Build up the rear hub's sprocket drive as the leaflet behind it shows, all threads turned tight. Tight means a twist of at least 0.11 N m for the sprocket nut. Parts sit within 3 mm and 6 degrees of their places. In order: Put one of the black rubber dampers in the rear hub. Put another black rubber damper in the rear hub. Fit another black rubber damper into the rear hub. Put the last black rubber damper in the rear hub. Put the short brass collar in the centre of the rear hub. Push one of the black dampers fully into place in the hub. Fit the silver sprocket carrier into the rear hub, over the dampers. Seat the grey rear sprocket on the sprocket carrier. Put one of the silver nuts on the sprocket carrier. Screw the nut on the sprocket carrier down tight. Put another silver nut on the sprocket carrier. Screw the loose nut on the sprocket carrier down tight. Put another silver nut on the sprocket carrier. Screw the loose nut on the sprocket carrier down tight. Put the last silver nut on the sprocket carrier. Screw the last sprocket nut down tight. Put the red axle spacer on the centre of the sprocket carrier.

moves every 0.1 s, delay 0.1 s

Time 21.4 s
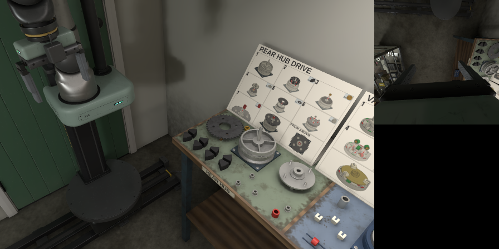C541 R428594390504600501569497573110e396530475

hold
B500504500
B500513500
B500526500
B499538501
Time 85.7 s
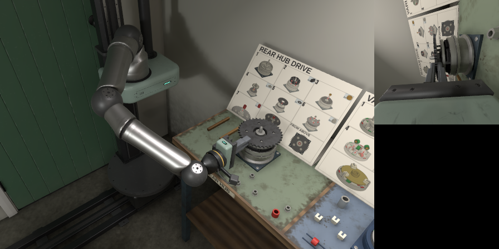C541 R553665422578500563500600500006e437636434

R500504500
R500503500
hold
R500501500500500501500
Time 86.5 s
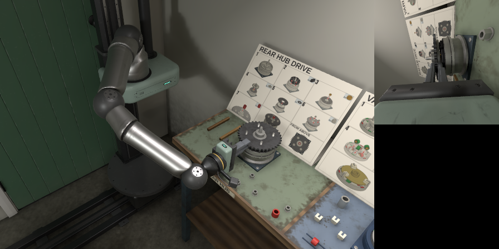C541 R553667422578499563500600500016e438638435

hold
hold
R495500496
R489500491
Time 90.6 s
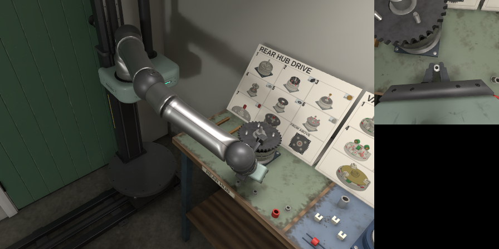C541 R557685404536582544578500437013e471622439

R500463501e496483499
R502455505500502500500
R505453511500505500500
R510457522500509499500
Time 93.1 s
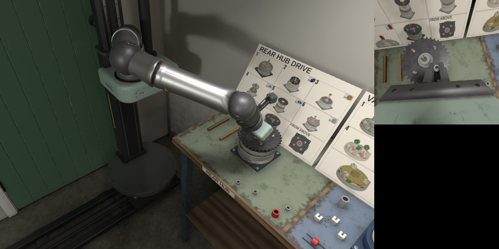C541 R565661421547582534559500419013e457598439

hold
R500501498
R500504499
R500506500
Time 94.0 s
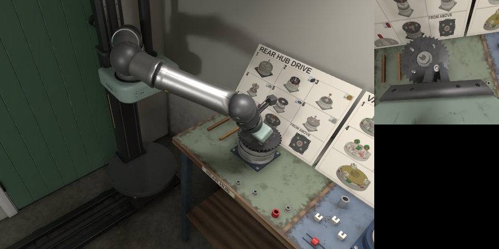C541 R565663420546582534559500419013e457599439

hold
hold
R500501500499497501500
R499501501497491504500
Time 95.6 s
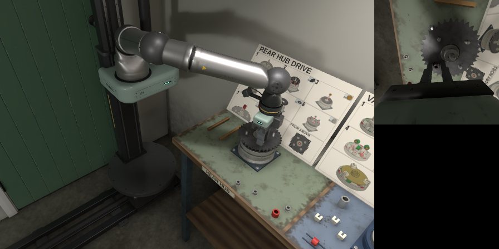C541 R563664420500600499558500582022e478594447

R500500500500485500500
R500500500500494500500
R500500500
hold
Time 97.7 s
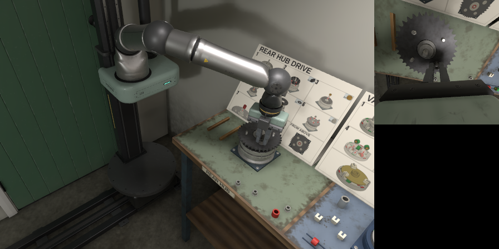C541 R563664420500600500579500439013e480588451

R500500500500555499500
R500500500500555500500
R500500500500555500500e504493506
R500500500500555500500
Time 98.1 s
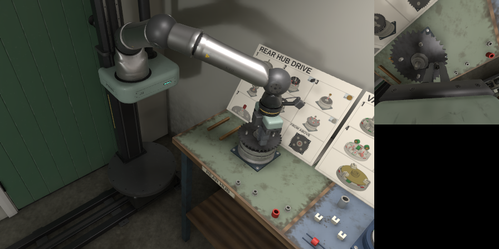C541 R563664420500600500518500402013e482584454

R500500500500554499500
R500500500500554499500
R500500500500555499500e505493507
R500500500500555500500
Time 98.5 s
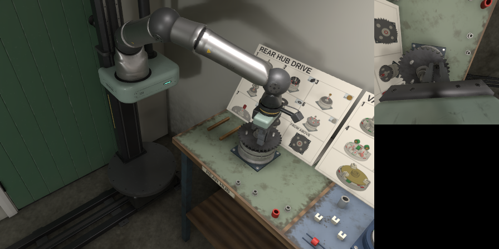C541 R563664420500600500431500428013e485580457

R500500500500554500500
R500500500500554499500
R500500500500554499500e505494507
R500500500500555500500
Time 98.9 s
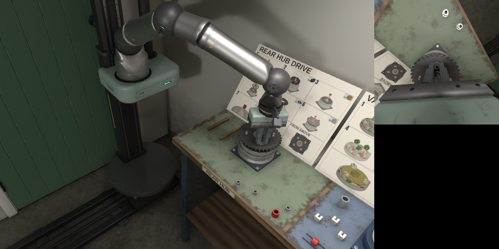C541 R563664420500600500400500503013e488577461

R500500500500555500500
R500500500500554499500
R500500500500554499500e506495508
R500500500500555500500
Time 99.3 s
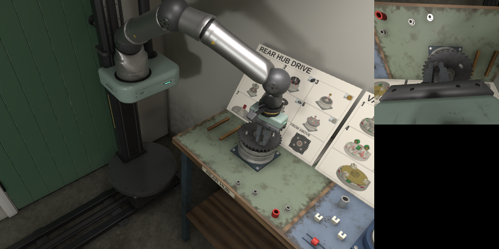C541 R563664420500600500435500576013e491575465

R500500499500555500500
R500500500499554499500
R500500500499548499500e505496508
R500500500500537500500
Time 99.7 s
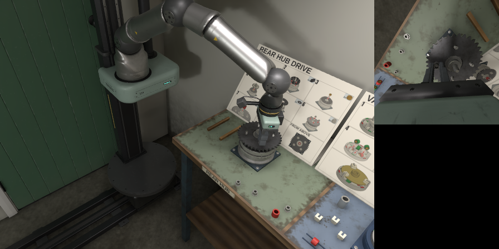C541 R563664420500600500512500599013e495573469

R500500499500523500500
R500499499499510500500
hold
hold
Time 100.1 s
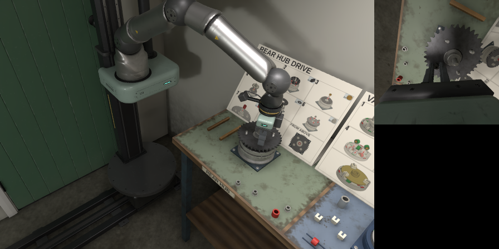C541 R563664420500600500541500591013e496573471

R500499500500500500510
hold
R500500500
hold
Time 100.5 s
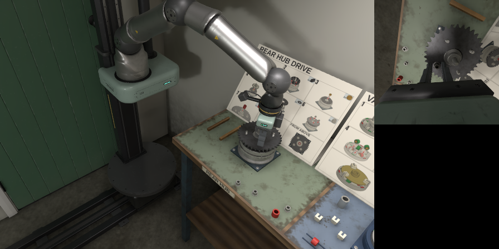C541 R563664420500600500541500591023e496573471

R500501500500497500500
R500500500500487500500
R500500500500475500500
R500500500500460500500
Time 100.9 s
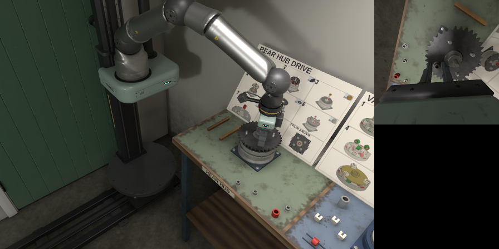C541 R564664420500600500528500596023e496573471

R500501500500447500500
R500500500500442500500
R500500500500442501500
R500500500500442501500
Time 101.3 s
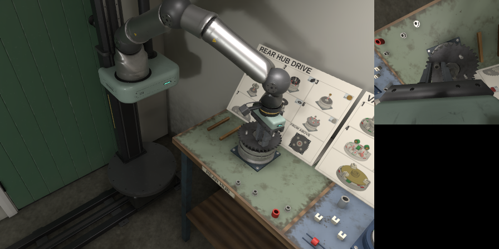C541 R563664420500600500451500587023e493574467

R500501500500442500500
R500500500500442500500e490505488
R500500500500441500500
R500500500500442500500
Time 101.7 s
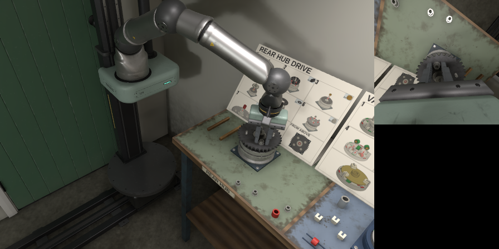C541 R564664420500600500401500516023e489576463

R500500501500442501500
R500500500499441501500e492509490
R500501499500441500500
R500500500500442500500
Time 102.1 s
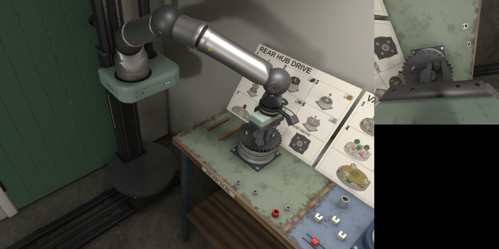C541 R564664420500600500427500432023e486579458

R501500501500442501500
R500500501500442501500
R500500500500442500500e492509490
R500500500500441500500
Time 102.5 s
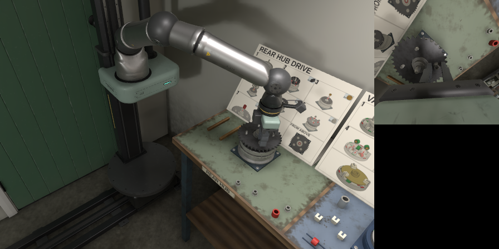C541 R564664420500600500507500400023e483583455

R499501499500441501500
R500501500499442500500
R500500500500442500500e494511492
R500500501500442501500
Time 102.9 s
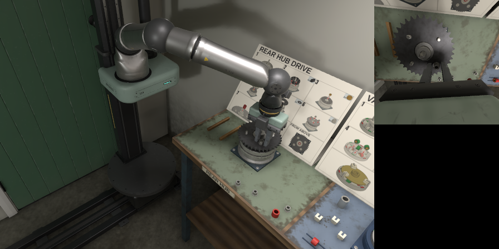C541 R563664420500600500582500443023e481586451

R500500500500442500500
R500499500500441500500
R500500500500441500500e496511494
R501501500500442500500
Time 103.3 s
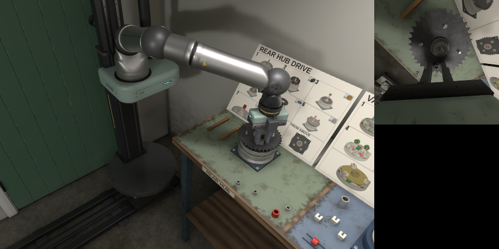C541 R563664420500600500598500518023e479590449

R500501500499444500500
R500500500499454500500
R500500500500467501484e499507497
R500500500500482501500
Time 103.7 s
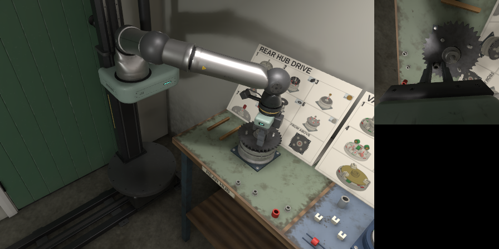C541 R563664420500600499549500587023e478594447

hold
hold
R500500500500503500500
R500500500500513500500
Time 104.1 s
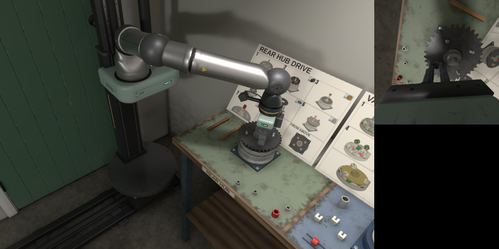C541 R563664420500600499541501591013e478595446

R500500501500526499500
R500500501500541499500
R500500501500552500500e502495503
R501500500501557500500
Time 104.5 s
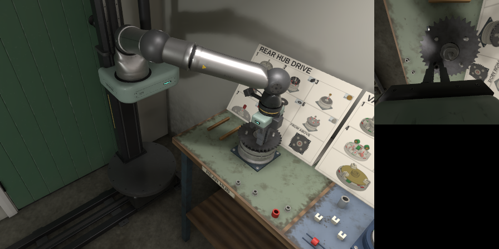C541 R563664420500600499579501562013e478593447

R501500500501559499500
R501500500500559499500
R500500500500558499500
R500500500500558500500e503493505
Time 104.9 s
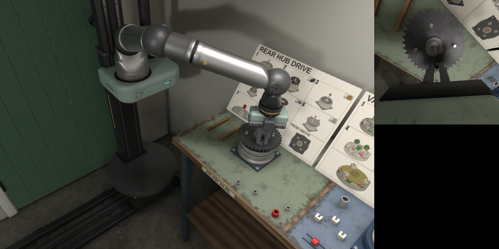C541 R563664420500600500597500477013e479590449

R500500500500558500500
R501500500500558499500
R501500500500559500500
R501500500500559500500e505492507
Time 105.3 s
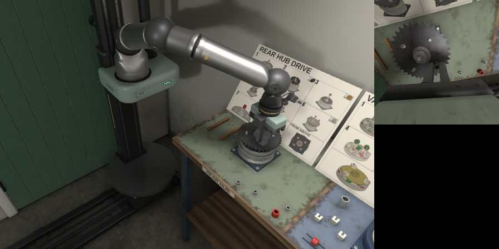C541 R563664420500600500543500410013e481586452

R500500500500558499500
R500500500500558499500
R500500500500559500500
R500500500500559500500e506494508
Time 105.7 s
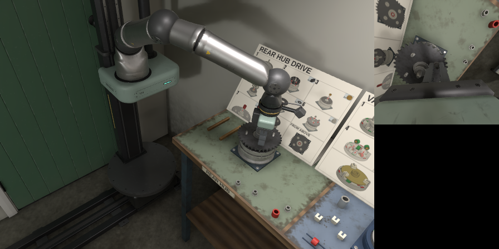C541 R563664420500600500456500410013e484581456

R500500500500558500500
R500500500500558499500
R500500500500558499500
R500500500500558500500e507495508
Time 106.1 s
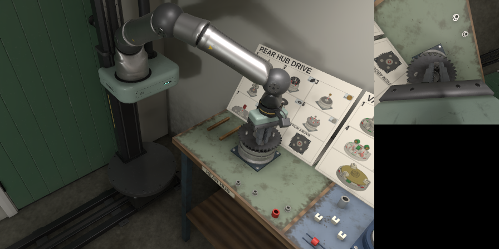C541 R563664420500600500402500478013e487578460

R500500500500558500500
R500500499500559499500
R500500499500559499500
R500500499500558499500
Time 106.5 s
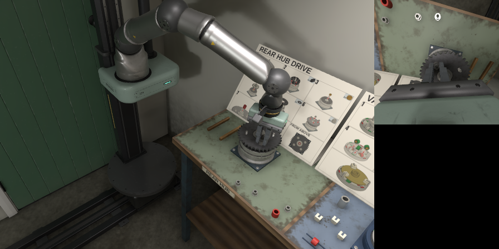C541 R563664420500600500422500563013e490576464

R500500500499558500500e507496509
R500500500499558500500
R500500499500556499500
R500500499500546500500
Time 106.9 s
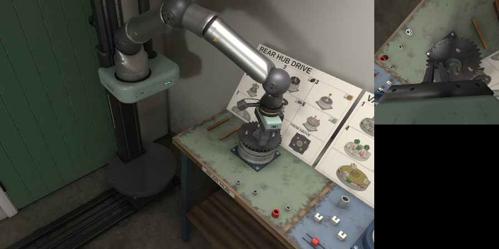C541 R563665420500600500500500600013e494574469

R500499500500533500500
R500499500499518500500
hold
hold
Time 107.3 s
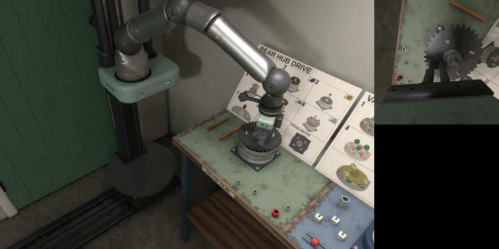C541 R564665420500600499541501591013e497573472

R500500500500500500510
hold
hold
R500500500
R500500500500497500500
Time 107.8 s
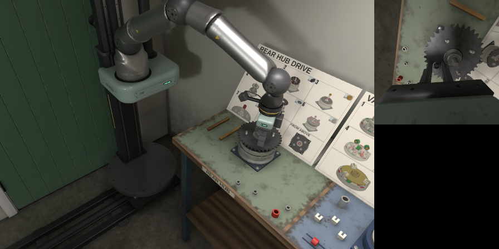C541 R564664420500600499541501591023e497573472

R500500500500487500500
R500500500500475500500
R500500500500459500500
R499500500500447500500e490503488
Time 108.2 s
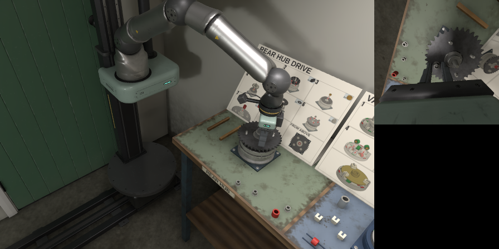C541 R564664420500600499528501596023e496573471

R500500500500443501500
R500500500500442501500
R501501500500442500500e490505488
R499501500500442500500
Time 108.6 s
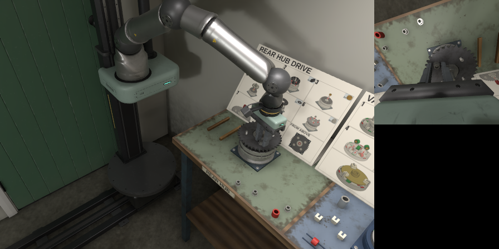C541 R564664420500600499441500581023e492575467

R500500500500442501500
R501500501500442501500
R500501500500441500500e492507488
R499500500500441500500
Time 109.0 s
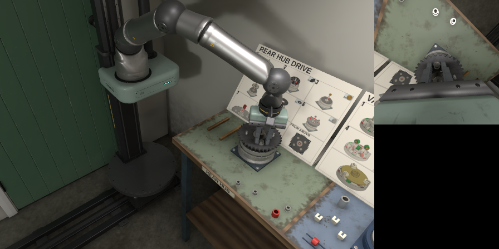C541 R564664420500600499401500516023e489577462

R500500500500442501500
R501500500500442501500e493510490
R500500500500442500500
R499500500500442500500
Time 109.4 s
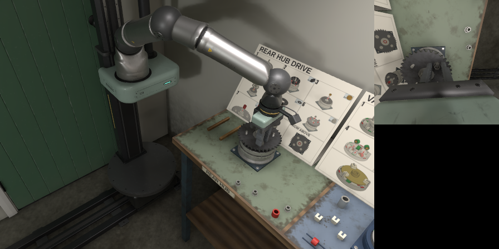C541 R564664420500600500434500425023e485580457

R501500500500442501500
R501500500500442501500e494510492
R500501500500441500500
R499500500500441500500
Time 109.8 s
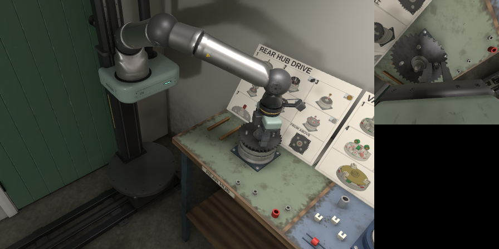C541 R564664420500600500518500402023e482584453

R500500501500442500500e494510492
R500500500499442500500
R500501500499442500500
R500500500500441501500
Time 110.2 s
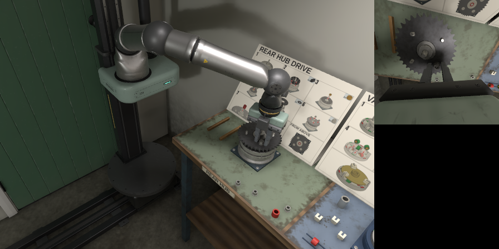C541 R563664420500600500588500452023e480588450

R500500500500441501500e497511494
R501500500500442500500
R500500500500442500500
R500500500500444500500e497509495
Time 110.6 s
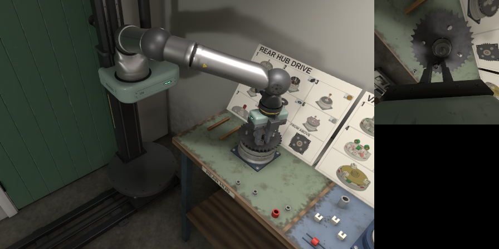C541 R564664420500600500592500539023e478592448

R500500500500454500500
R500501500500467500484
R500500500500482500500
hold
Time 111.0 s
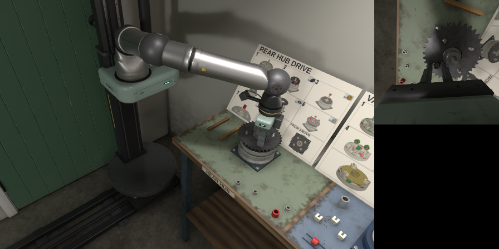C541 R563665419500600500545500589013e477595446

hold
R500500501500503500500
R500500501500513500500
R501500500500525500500e501499501
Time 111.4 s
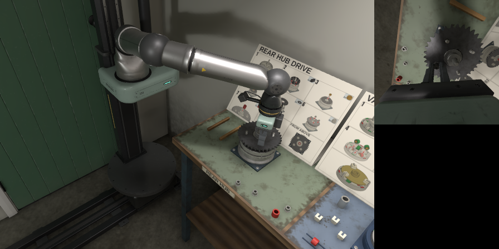C541 R563665420500600500542500591013e477595446

R501500500500541500500
R500500500500553500500
R500500501500557500500e502493504
R500500500500558500500
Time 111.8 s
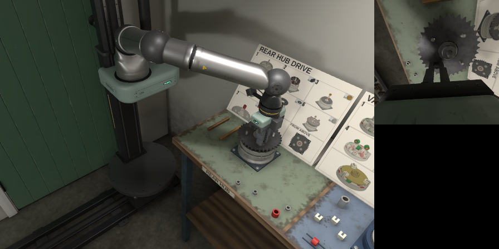C541 R563665420500600500585500552013e478593448

R500500500500559499500
R500500500500559499500
R500500500500558500500e504492506
R500500500500558500500
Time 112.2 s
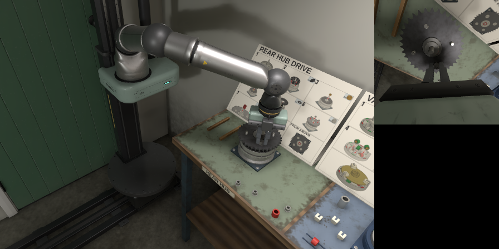C541 R563665420500600500594500466013e480589450

R500500500500559499500
R500500500500558499500e504491506
R500500500500558500500
R500500500500559500500
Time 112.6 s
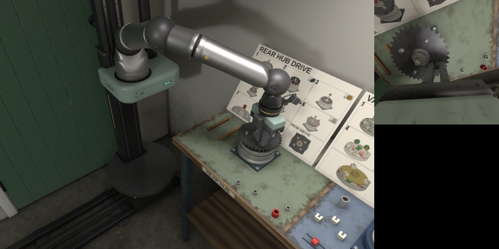C541 R563665420500600500533500406013e482585453

R500500500500558499500e505492507
R500500500500558499500
R500500500500559499500
R500500500500559500500e506493508
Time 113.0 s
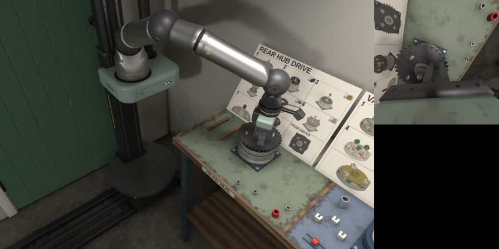C541 R563665420500600500447500415013e484581456

R500500500500558500500
R500500500500558499500
R500500500500559499500
R500500500500559499500e508494509
